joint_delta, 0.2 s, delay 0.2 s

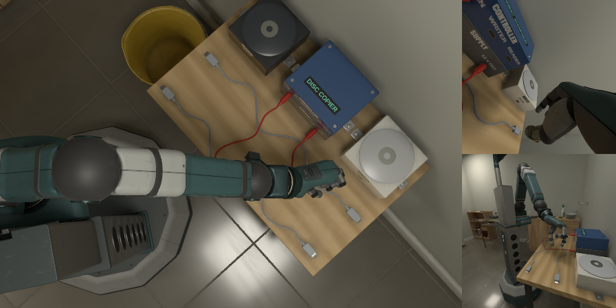R joints 103 34 108 -17 -33, -85 -627 115, -41 -30 -86, 24 -95 21, 19, tips 15 23 124, 15 71 126, 6 43 74. Torso joints 587. Base. Camera -87 -404 1373, 9 -2 -100, -20 -98 1

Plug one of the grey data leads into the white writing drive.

R503579457437247501t500500500i500500500m500500500 B500500500
